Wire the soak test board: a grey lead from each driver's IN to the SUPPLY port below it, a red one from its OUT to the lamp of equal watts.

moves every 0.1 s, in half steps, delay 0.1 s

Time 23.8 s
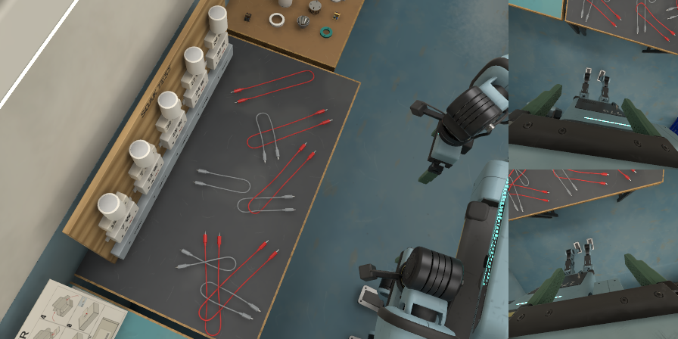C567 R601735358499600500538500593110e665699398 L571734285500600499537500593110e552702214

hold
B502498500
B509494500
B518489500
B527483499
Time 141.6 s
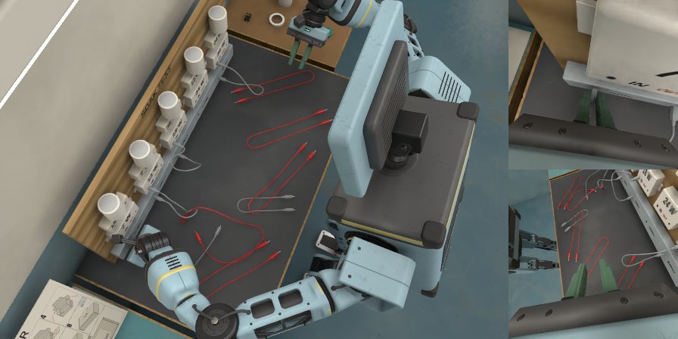C567 R533789456471577444411500546024e613790489 L412845330454587520539500592011e484765266

hold
hold
hold
hold
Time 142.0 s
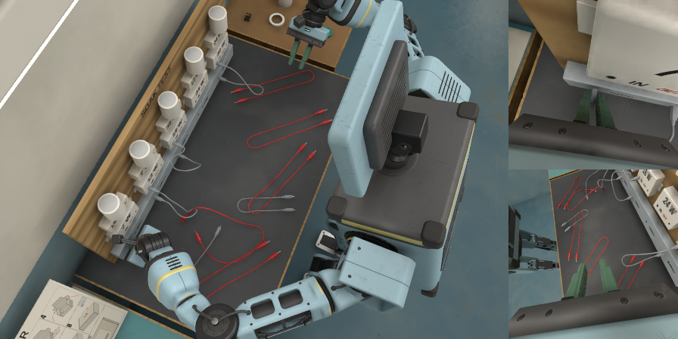C567 R533789456471577444411500546024e613790489 L412845330454586520539500592011e484765265

L508500499499500498513
hold
hold
hold
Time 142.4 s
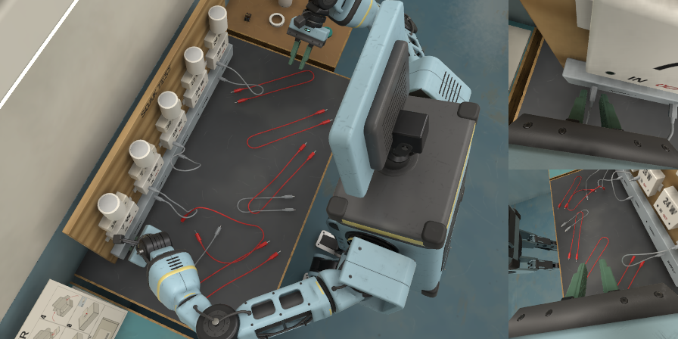C567 R533789456471577444411500546024e613790489 L414845329454587520539500592024e485765265

L501496497e499490498
L509486495
L522470491500502500500
L542458486500504500500
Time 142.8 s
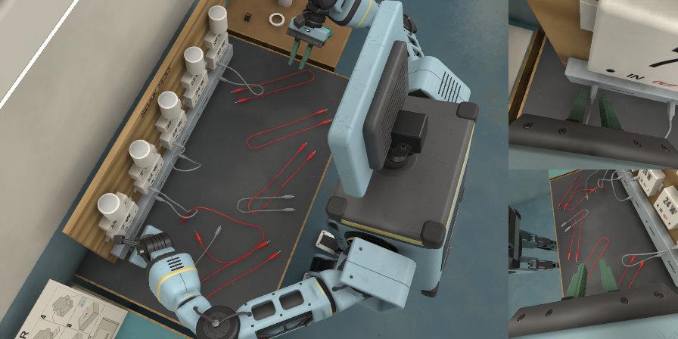C567 R533789456471577444411500546024e613790489 L415843329454587520539500592024e485763264

L557456486500512500500
L565466496500528500500
L566480509500542500500
L564494520498552501500e517490472
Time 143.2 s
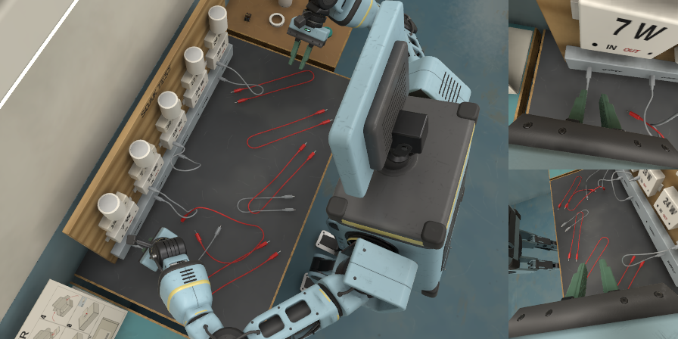C567 R533789456471577444411500546024e613790489 L427834327458587526552500585024e490759253

L563502525498558501500e514492480
L564504527500562500500e509498486
L565506524500562500500
L565508524500562500500
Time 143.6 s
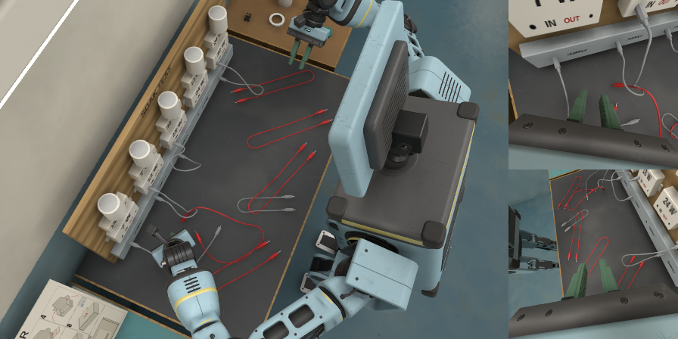C567 R533789456471577444411500546024e613790489 L442835332473587542584500554024e493758248

L565504524500562500500
L567508523500562500500
L564510522501562502500
L566518521498562501500e491510514
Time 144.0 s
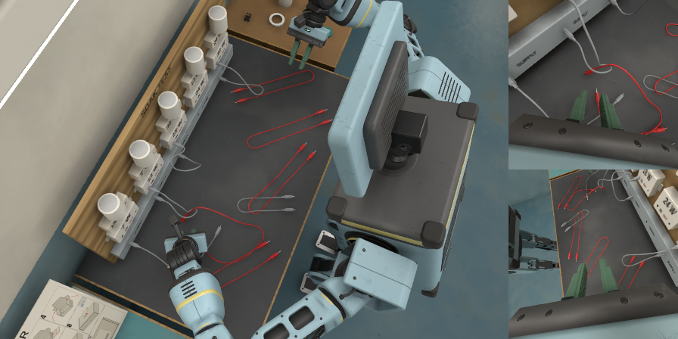C567 R533789456471577444411500546024e613790489 L456836337495587550599500511024e494760247

L566528520498560501500e485512523
L563542518500558500500e484520525
L553548516500552500500e485524527
L537536511501538502500
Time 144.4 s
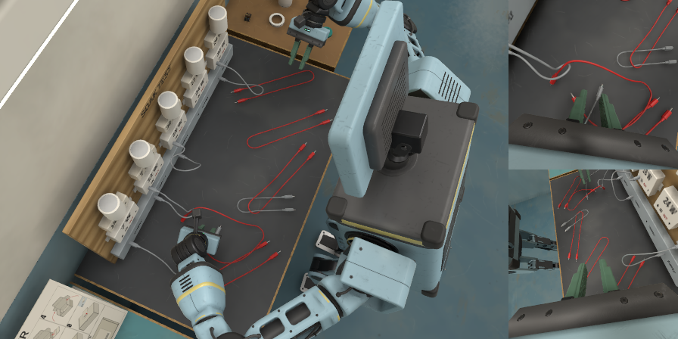C567 R533789456471577444411500546024e613790489 L470843342517587547594500466024e492763251

L524524506500522500500
hold
L502502499500502500500
hold
